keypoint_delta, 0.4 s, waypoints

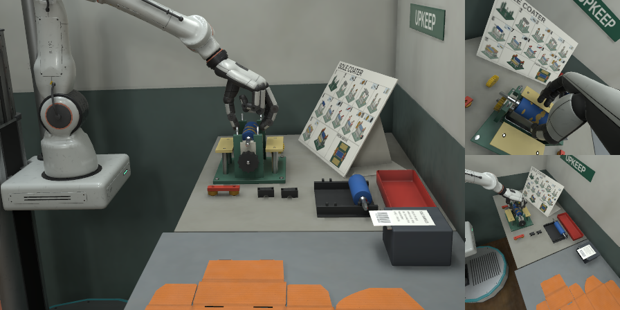R 31 386 1627, 0 100 0, 99 0 -10, 56, tips 22 28 177, 34 105 178, 9 106 178, -14 57 94, -30 56 85. Base. Camera 532, -1 28 96, 100 5 0

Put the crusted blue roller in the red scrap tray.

R501518500504499500495500501t500500500i500500500m500499500r500500499l500500500 B500500500
